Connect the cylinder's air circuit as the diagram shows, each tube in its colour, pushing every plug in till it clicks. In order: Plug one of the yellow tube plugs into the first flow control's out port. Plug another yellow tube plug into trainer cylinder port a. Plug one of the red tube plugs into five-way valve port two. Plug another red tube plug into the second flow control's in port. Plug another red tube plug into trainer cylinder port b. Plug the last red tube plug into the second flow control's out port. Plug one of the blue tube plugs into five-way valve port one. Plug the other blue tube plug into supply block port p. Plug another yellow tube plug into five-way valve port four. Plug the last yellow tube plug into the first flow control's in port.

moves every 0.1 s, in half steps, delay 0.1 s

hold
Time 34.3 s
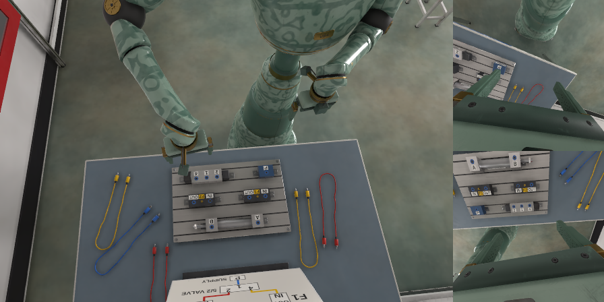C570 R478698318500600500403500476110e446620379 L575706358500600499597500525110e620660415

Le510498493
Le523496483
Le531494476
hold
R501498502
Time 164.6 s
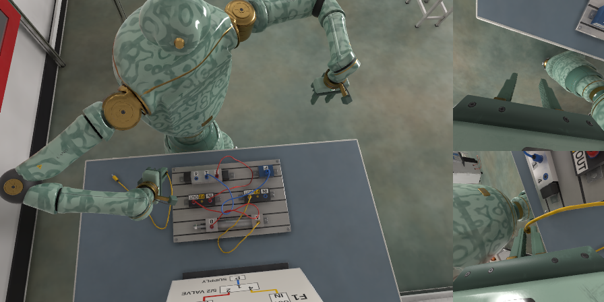C570 R452738317518574565499566425012e373673290 L595724383501600498401501485045e589678455

R580504502478450453500
R578516501476450454500
R571526500474450455500
R553538499475448457500e547536478
R533548500476448458500
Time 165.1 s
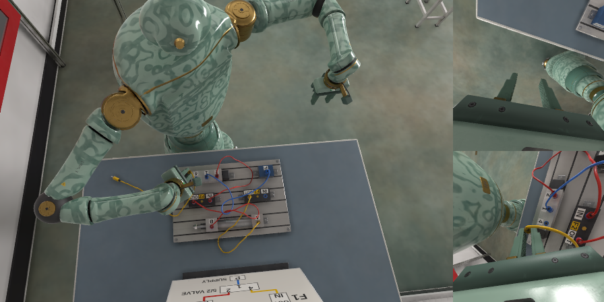C570 R474744317522580557565532431012e391689278 L595724383501600498401501485045e589678455

R514550498476452463500
R502548499477456466500
R498538501484466475500
R498528501489478485500
R500518500495490494500
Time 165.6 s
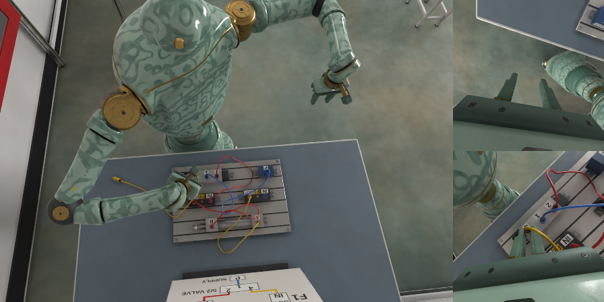C570 R476755317524583551590501456012e393694278 L595724383501600498401501485045e589678455

R500510500
R498504501
R498502501
hold
hold
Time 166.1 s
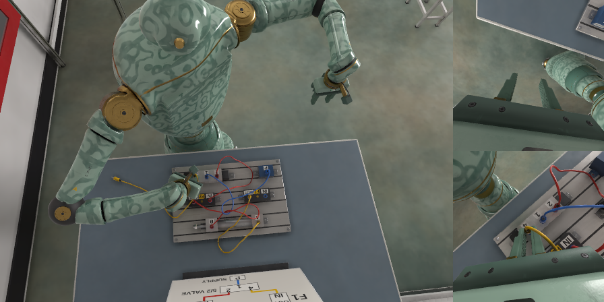C570 R476757317524583551590500457012e393695278 L595724383501600498401501485045e589678455

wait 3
R500502500
R500506500
R501510502
R501510502
R500510500
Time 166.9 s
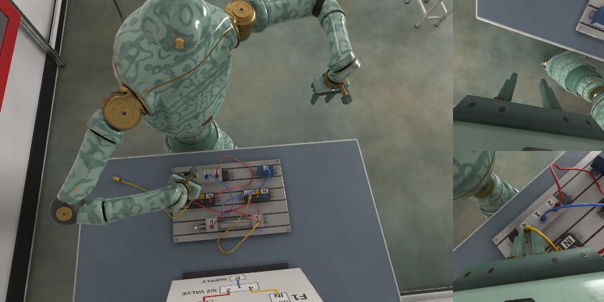C570 R476758317524583551590500457012e394695278 L595724383501600498401501485045e589678455

R499510498
R498512501
R498512501
R500510500
R501512502
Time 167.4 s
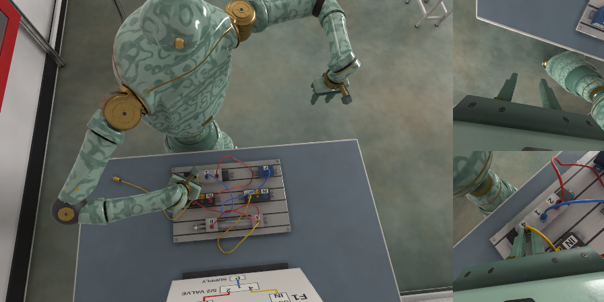C570 R476761317524583551590500457012e394697278 L595724383501600498401501485045e589678455

R501514502
R501514502
R501518502
R501522502
R501522502
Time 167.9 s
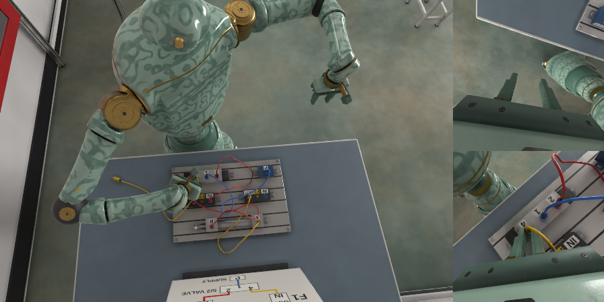C570 R476763317524583551590500457012e394698279 L595724383501600498401501485045e589678455

R499522503
R501528502
R501532502496500502500
R502500499498500501500
hold
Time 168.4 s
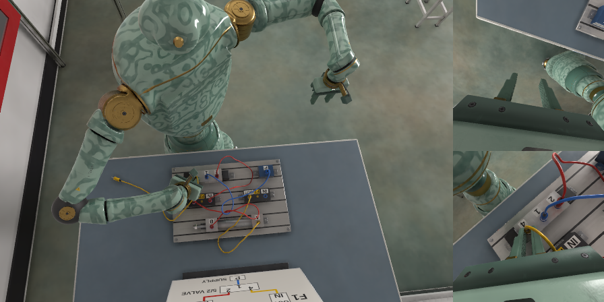C570 R476764317525582552590499457012e394698279 L595725383501600498401501485045e589678455

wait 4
R500500500500500500500
hold
hold
hold
R500500500500500500512
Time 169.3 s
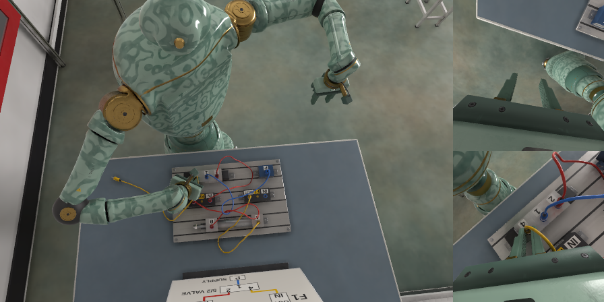C570 R476764317524582552591500458012e394698279 L595724383501600498401501485045e589678455

hold
hold
hold
hold
R496492495498500501500
R492484488496500502500
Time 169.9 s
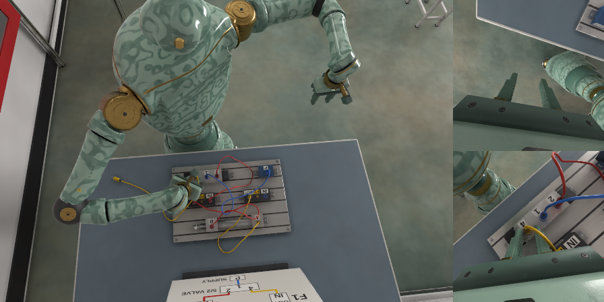C570 R476763317524582552591500458024e394698279 L595724383501600498401501485045e589678455

R492478488
R493476490
R488462488501502502500
R478444486503504505522
R461434488504510518500
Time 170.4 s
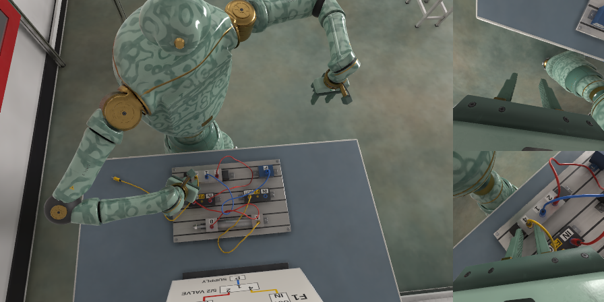C570 R472753313523583550590502456032e390691279 L595724383501600498401501485045e589678455

R442432490508518531500
R428442492510526544500
R416452496510530553500
R409466499507532557500
R404478503505534557500
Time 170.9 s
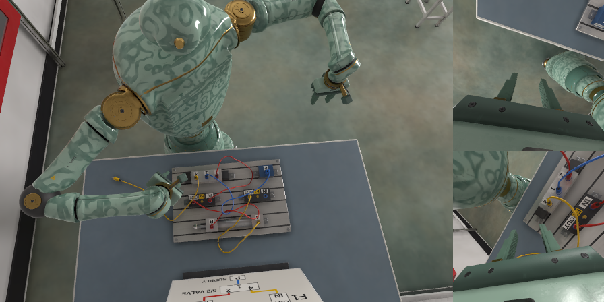C570 R453739311502585553568538437046e381679283 L595724383501600498401501485045e589678455

R401488507501532557500
R401498510498532556500
R401506510494532558500
R401514510493530559500
R405522510489530556500
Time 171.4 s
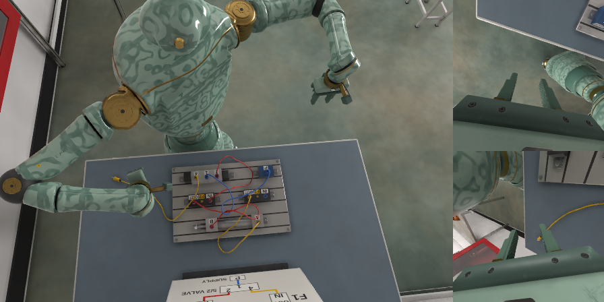C570 R426739314475580555520559422046e372671291 L595724383501600498401501485045e589678455

R406530512485530558500
R410538512481528558500
R415546512478526557500
R423554510476526556500
R434560509473524555500
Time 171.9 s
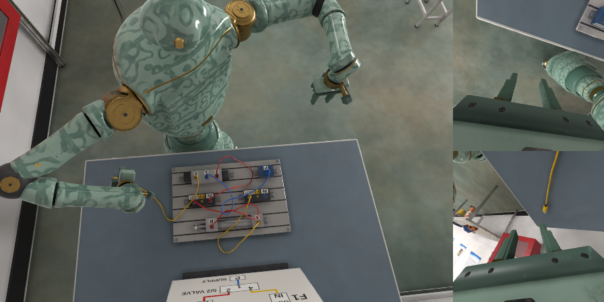C570 R405748317452571552473545415046e371669292 L595724383501600498401501485045e589678455

R452560507471522551500
R468558506470520548500
R480548505474516539500
R490538502480510527500
R496528500487504515500
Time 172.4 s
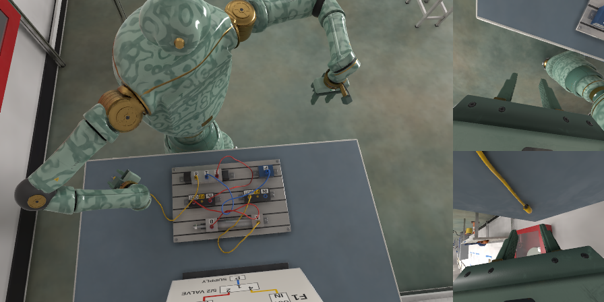C570 R395764318432557547445503417046e378685286 L595724383501600498401501485045e589678455

R498518501494502505500
R500508500
R500502500500500500500
hold
hold
hold
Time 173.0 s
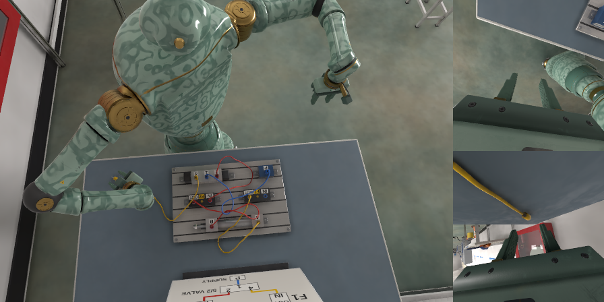C570 R395767318431556546444500417046e379688286 L595724383501600498401501485045e589678455

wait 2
R496508502500500500488
R491518504500502500500
R491522504
R494522501
R498522501
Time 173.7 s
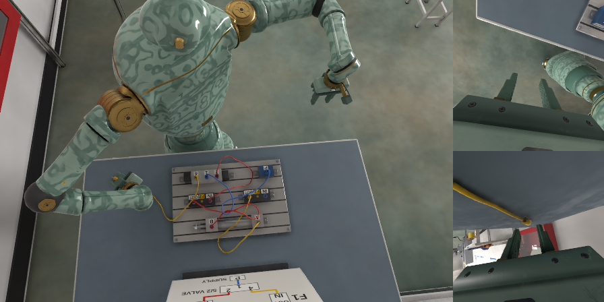C570 R393771319432556547443500418034e379689286 L595724383501600498401501485045e589678455

R498520501
R498514501
R500510500
hold
hold
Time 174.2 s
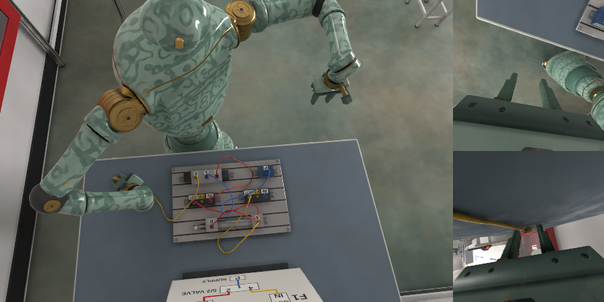C570 R393775319431556547443500417034e381692286 L595724383501600498401501485045e589678455

R500502500499500498466
hold
hold
hold
hold
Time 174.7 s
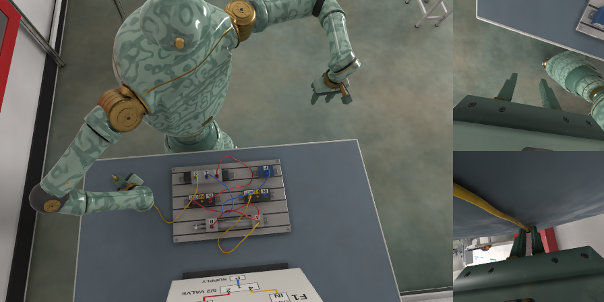C570 R393775319432556547444500417012e380692286 L595724383501600498401501485045e589678455

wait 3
R501490502
R504476500
R514452498
R531432496
R559420494495502498500
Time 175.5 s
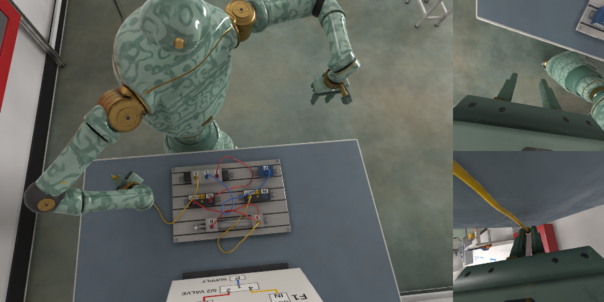C570 R397765318432557546444500417012e379687286 L595724383501600498401501485045e589678455

R584418491487502495500
R603426489479502492500
R616436487471502490500e555520463
R622448486466504485500
R626454486465506483500
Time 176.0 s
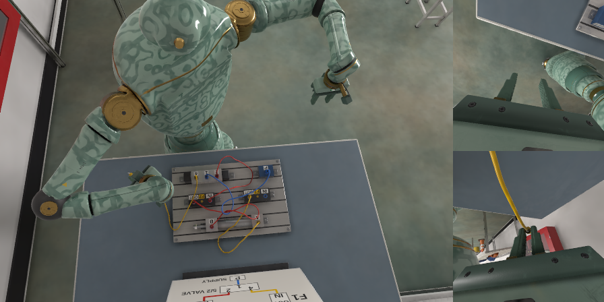C570 R421748315438570535442488420012e386688281 L595724383501600498401501485045e589678455

R629462487467506482500e613498449
R628466486466506481500e624480454
R630472485466508481500e625470465
R633476486467510478500e624468477
R634480485467508478500e620472487
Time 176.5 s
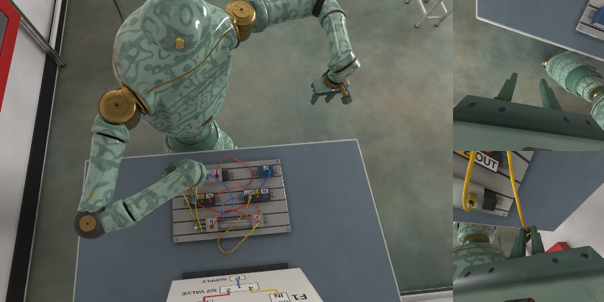C570 R456739311452587513434474430012e416687269 L595724383501600498401501485045e589678455

R633484486469508477500e613480500
R634486485470508474500e606484509
R637490486469510473500e603478516
R635494487469510473500e597476523
R635498487471508472500
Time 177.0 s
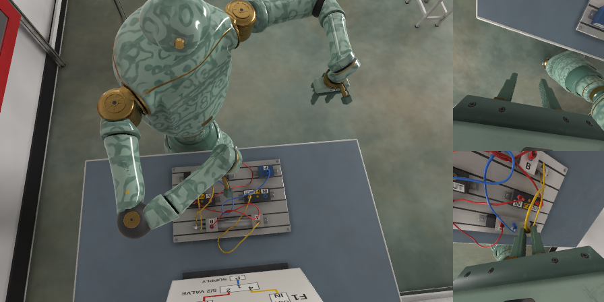C570 R495735306474596488421471445012e452679270 L595724383501600498401501485045e589678455

R634502485472508469500
R636508484472510469500
R633514486474508468500e573532541
R625520489476508467500e563546543
R608528491475508465500e548550541
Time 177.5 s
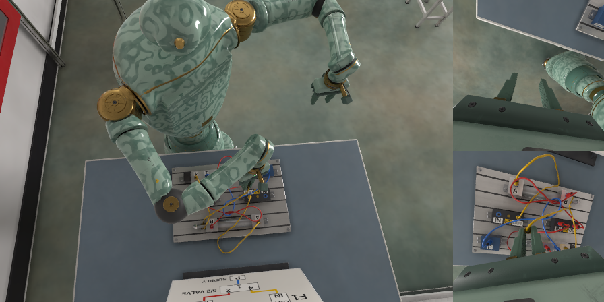C570 R527738302494594468412480457012e469681278 L595725383501600498401501485045e589678455

R591534492475506465500e536552538
R564546496478504468500e516564530
R538550500482504471500e499566521
R520548504487502477500
R510540506491500486500
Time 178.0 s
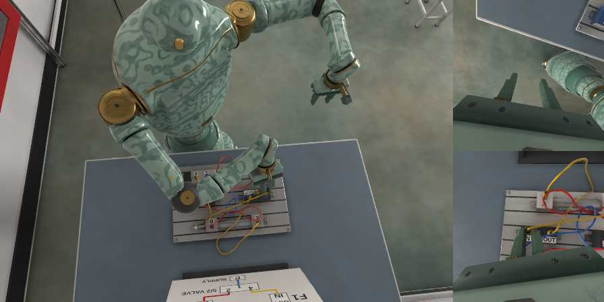C570 R544752300516585449406498466012e476699287 L595724382501600498401501485045e589678455

R506526504
R504516503498498496500
hold
hold
R503498501
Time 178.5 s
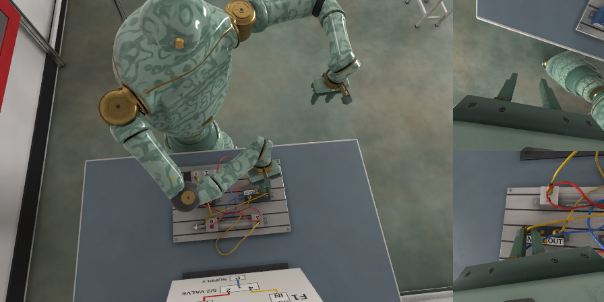C570 R545756300519583448406500466012e475702288 L595724383501600498401501485045e589678455

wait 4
R503500501
R503506501
R505508502
R505510502
R504510503500500500500
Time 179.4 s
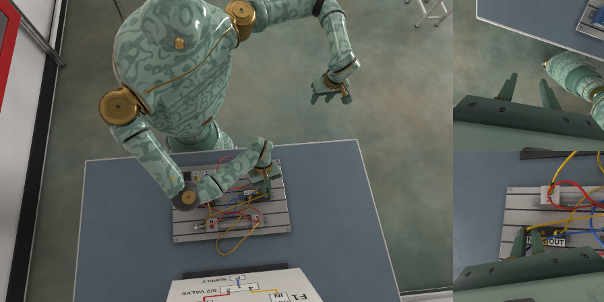C570 R545758300519583448406500466012e475703289 L595724383501600498401501485045e589678455

R502510504
R502510504
R503510501
R503510501
R503512501
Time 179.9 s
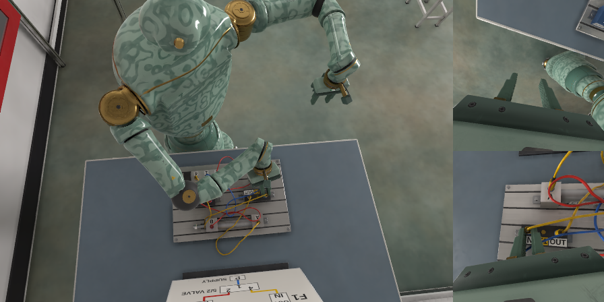C570 R545760300519583448406500466012e475705289 L595724383501600498401501485045e589678455

R503516501
R503518501
R503520501
R501524502
R501528502
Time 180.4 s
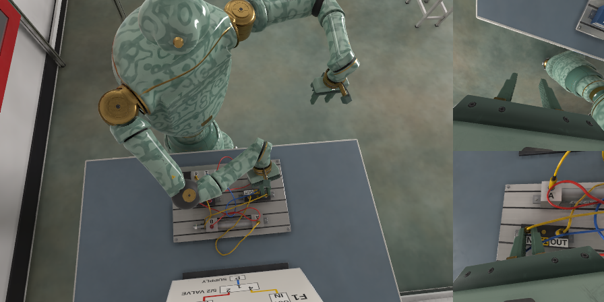C570 R545761300519582446406500466012e475705290 L595724383501600498401501485045e589678455

R501532502
R501534502
R500536500
R501536502
R501540502
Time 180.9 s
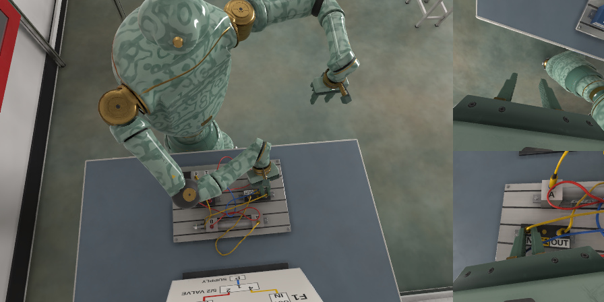C570 R545763300520581445406500466012e475707291 L595724383501600498401501485045e589678455

R501544502
R504500498501500502500
hold
R504498498
hold
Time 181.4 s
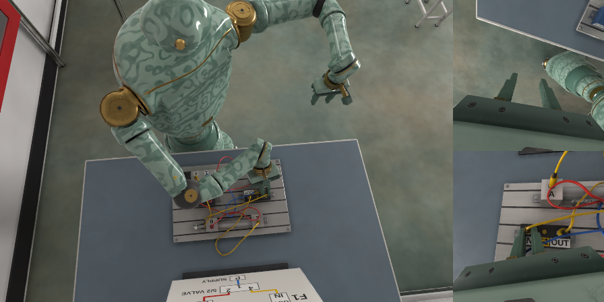C570 R545763300519581445406499467012e476707291 L595725382501600498401501485045e589678455

hold
R504498498499500498500
R500500500500500500500
hold
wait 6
R500500500500500500512
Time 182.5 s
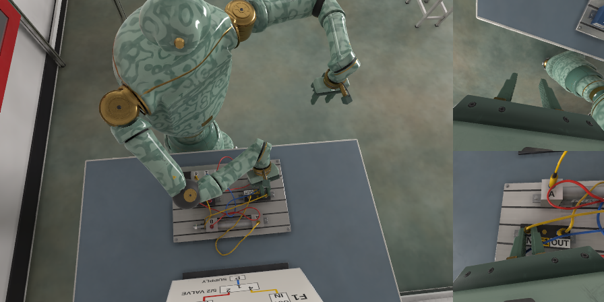C570 R545763300519582445406500467012e475707291 L595724383501600498401501485045e589678455

hold
hold
hold
R497496504
R497488508499500498500
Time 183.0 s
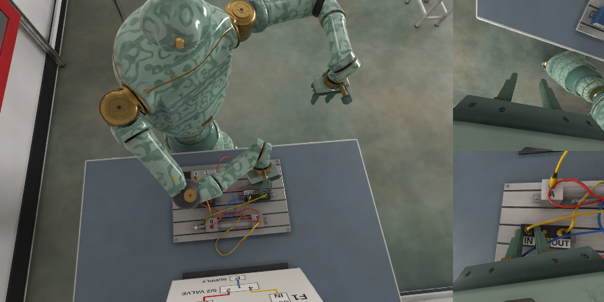C570 R545763300519582445406500467024e475707291 L595724383501600498401501485045e589678455

R497476512
R493456514
R491434513
R487412506
R483394497498500501522
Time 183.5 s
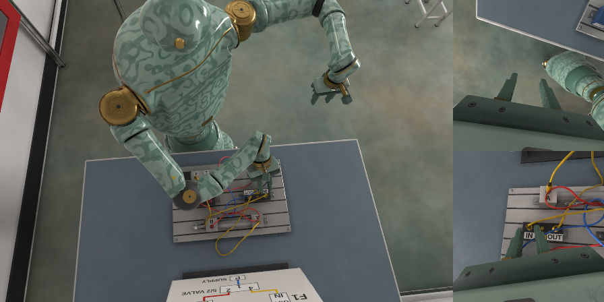C570 R544752303520581445406501467024e476703289 L595724383501600498401501485045e589678455

R479390483
R476392472e485408463
R472400460e473400462
R471414454e464416466
R475442461e466452474
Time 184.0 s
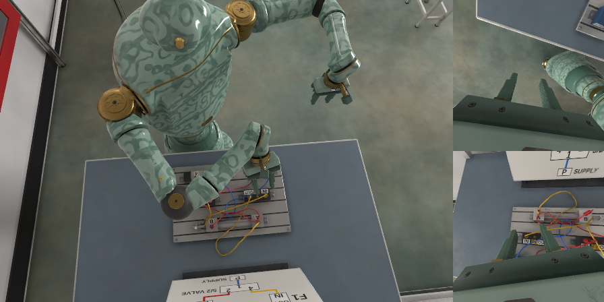C570 R537721295520581445406500466046e470678279 L595724383501600498401501485045e589678455

R480468472
R489488485 L500500500
hold
hold
hold
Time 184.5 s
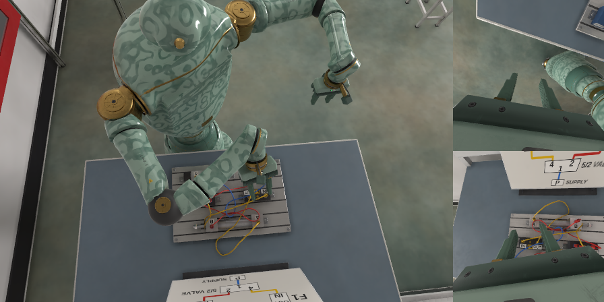C570 R534717291520581445406500466046e467675277 L595725383501600498401501485045e589678455

hold
hold
hold
hold
hold
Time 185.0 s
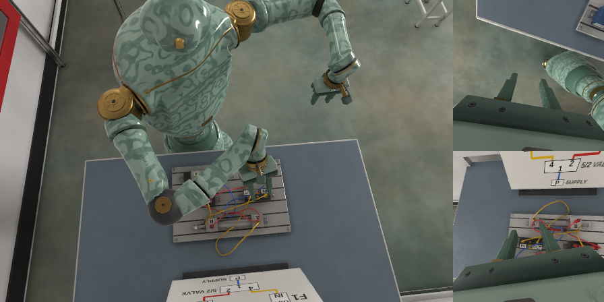C570 R534717291520581445406500467046e467675277 L595725383501600498401501485045e589678455

done
